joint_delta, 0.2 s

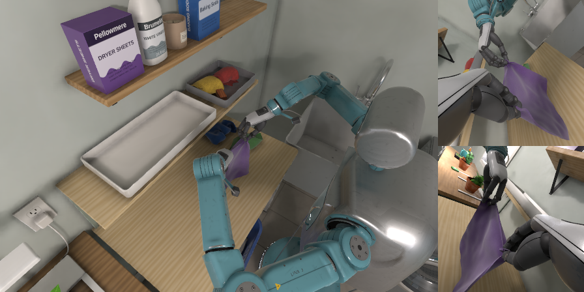R joints 103 36 -74 116 -106 58 -141, 478 1 1129, 14 26 -96, 63 72 29, 1, tips 15 43 122, 21 56 124, 5 61 126. L joints 122 61 -95 108 122 -59 -39, 477 188 1128, 21 -8 -97, -17 98 -12, 0, tips 12 -37 125, 23 -47 125, 4 -55 128. Torso joints 282. Base. Camera 229 590 1787, 36 -56 -75, -82 -57 3

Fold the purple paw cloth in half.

R501501499500500504501499t502512495i499491497m500492497 L501502500500497501500500t505475491i496513494m500512494
